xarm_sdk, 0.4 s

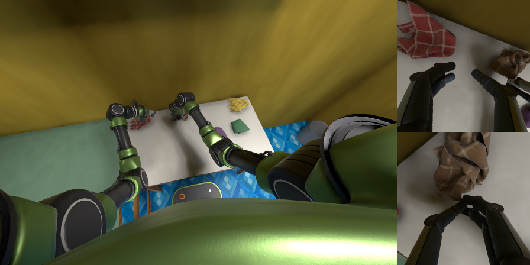R 628 31 74, 7 1 -100, -39 -92 -4, 0, tips 0 -3 145, 12 6 147, -12 0 146. L 633 215 125, 34 -13 -93, 18 -96 20, 30, tips 0 24 145, 12 -23 146, -12 -23 147. Base. Head -11 63. Camera 96 -11 853, 44 -9 -89, -19 -98 0
right.set_servo_cartesian([627.8, 30.7, 73.6, -177.9, -3.2, -22.9])
right.set_gripper_position(0)
right.move_thumb(0.0, -3.3, 145.0)
right.move_index(11.5, 6.4, 147.3)
right.move_middle(-11.5, -0.2, 146.4)
left.set_servo_cartesian([632.6, 215.1, 124.9, 167.7, -17.5, 14.0])
left.set_gripper_position(199)
left.move_thumb(0.0, 23.6, 145.4)
left.move_index(11.5, -23.1, 146.5)
left.move_middle(-11.5, -22.9, 146.6)
base.move(0.0, 0.0, 0.0)
head.move(-11.0, 62.9)

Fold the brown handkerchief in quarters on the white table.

right.set_servo_cartesian([621.6, 25.9, 147.8, -173.3, -9.7, -23.8])
right.move_thumb(0.0, 20.3, 130.2)
right.move_index(11.5, -15.7, 135.7)
right.move_middle(-11.5, -18.9, 135.8)
left.set_servo_cartesian([632.8, 215.1, 124.7, 167.7, -17.5, 14.0])
left.move_thumb(0.0, 23.7, 145.5)
left.move_index(11.5, -23.5, 147.2)
left.move_middle(-11.5, -23.2, 146.7)
head.move(-11.1, 62.9)
